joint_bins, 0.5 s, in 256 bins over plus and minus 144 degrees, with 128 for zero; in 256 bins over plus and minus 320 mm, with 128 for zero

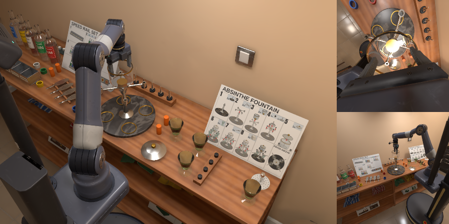R joints -27 37 61 0 82 127, 526 242 323, 0 0 -100, 99 -17 0, 94. Torso joints 539. Base. Camera -369 -670 1290, 58 41 -71, 58 -82 0

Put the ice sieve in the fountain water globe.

128 128 128 128 128 128 162 128 128 128 128
